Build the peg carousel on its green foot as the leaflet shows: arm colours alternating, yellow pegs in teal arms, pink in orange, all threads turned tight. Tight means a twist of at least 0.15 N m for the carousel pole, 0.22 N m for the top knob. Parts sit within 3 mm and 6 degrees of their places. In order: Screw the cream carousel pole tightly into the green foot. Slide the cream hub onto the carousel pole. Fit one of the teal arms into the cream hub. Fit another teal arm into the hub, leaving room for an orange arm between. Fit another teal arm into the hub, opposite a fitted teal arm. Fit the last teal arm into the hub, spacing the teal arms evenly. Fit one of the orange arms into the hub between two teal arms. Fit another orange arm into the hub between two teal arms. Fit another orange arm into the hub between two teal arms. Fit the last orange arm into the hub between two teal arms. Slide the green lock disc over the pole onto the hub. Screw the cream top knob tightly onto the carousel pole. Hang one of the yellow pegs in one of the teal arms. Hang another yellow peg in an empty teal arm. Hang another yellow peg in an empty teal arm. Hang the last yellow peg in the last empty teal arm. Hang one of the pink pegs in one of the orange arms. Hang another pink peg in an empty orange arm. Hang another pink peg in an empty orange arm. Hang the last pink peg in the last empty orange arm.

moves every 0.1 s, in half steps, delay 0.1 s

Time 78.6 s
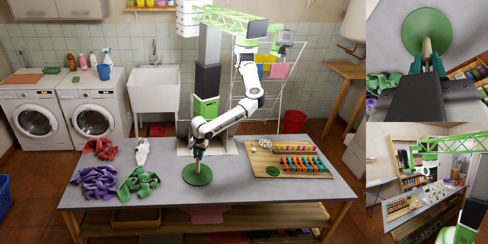C534 R525735502500600500591500458025e598649527

R500500500500558500500
R500500500500530500500
hold
hold
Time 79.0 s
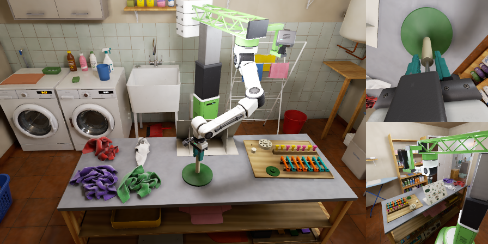C534 R525735502500600500562500422035e598648527

hold
hold
R499498503500452500500
R499498503500404500500e500502500
R500500500500386500500
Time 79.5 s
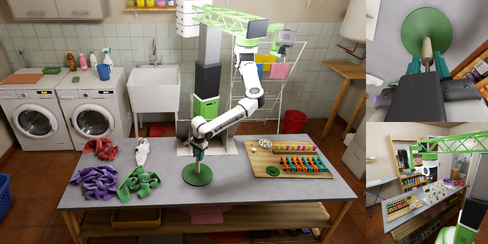C534 R525735502500600500579500438034e598648527

R500500500500386500500e500500500
R500500500500386500500
R500498500500386500500
R501500502500384500500e500502500
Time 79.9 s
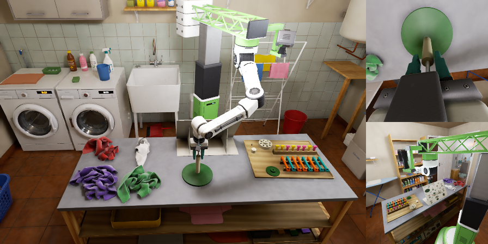C534 R525735502500600500598500519034e598649527

R500498500500384500500
R500498500499386498500
R502500499499386498500e498504501
R500500500500386500500
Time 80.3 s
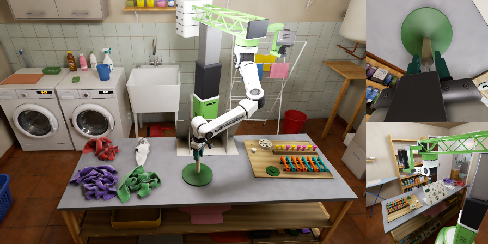C534 R525735502500600500550500587034e599650528

R498498501500386500500e503502501
R501500502500386500500
R500500500500386500500e503504501
R500500500500384500500
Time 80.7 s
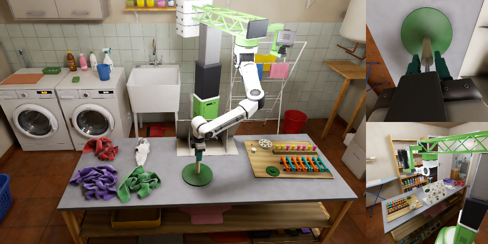C534 R525735502500600500468500595034e599651528

R500498500500384500500e503504501
R501500502500386500500
R500498500500386500500e503504501
R498500501500386500500
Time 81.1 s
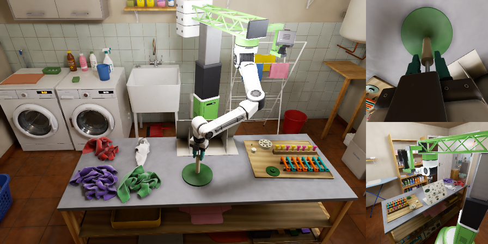C534 R525735502500600500407500537034e599653528

R500500500500384500500e501506502
R501500502500384500500
R500498500500386500500e501508502
R500500500500386500500
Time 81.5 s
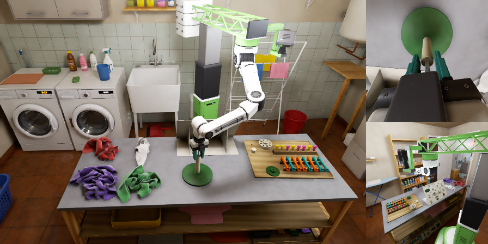C534 R525735502500600500411500454034e600654529

R500500500500392500486e501506502
R500500500500424500500
R500498500500462500500
R501500502500486500500
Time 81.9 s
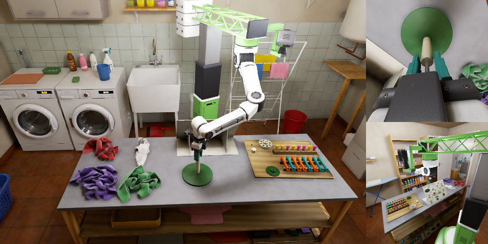C534 R525735502500600500455500411033e600655529

hold
hold
R500500500500500500493
R500500500500500500504
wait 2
R500500500500548500500
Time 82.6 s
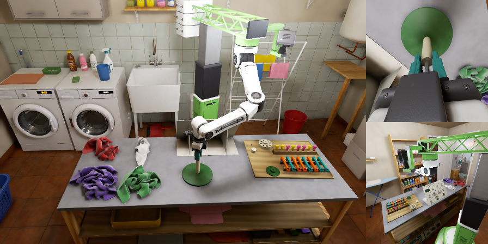C534 R525735502500600500461500408025e600656529

R500500500500594500500e497492497
R500500500500612500500
R500500500500612500500e499486496
R500500500500612500500
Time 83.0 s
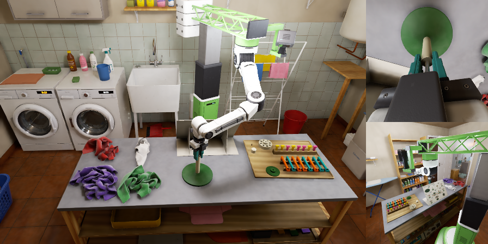C534 R525735502500600500413500451025e600655529

R500500500500612500500
R500500500500614500500e499492498
R500500500500614500500
R500500500500612500500e499488498
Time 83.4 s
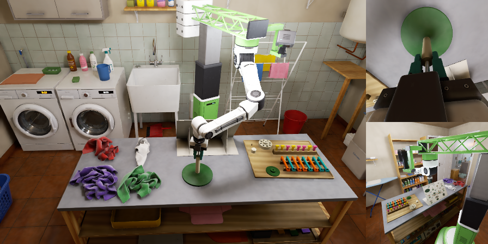C534 R525735502500600500405500532025e599653528

R500500500500612500500
R498500501500612500500
R500500500500612500500e497496499
R500500500500614500500
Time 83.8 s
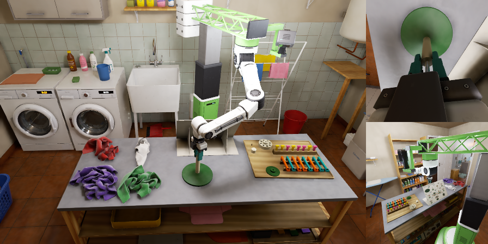C534 R525735502500600500460500592025e599652528

R500500500500614500500e499492498
R500500500500612500500
R498500501500612500500e497492499
R500500500500612500500
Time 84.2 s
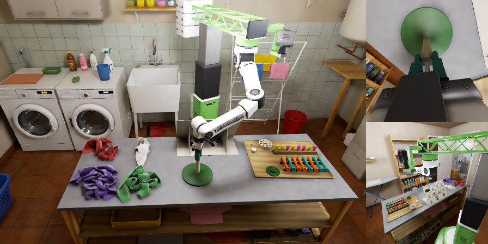C534 R525735502500600500542500591025e599650528

R500500500500612500500e497496499
R500500500500614500500
R500500500500614500500e497496499
R500500500500612500500
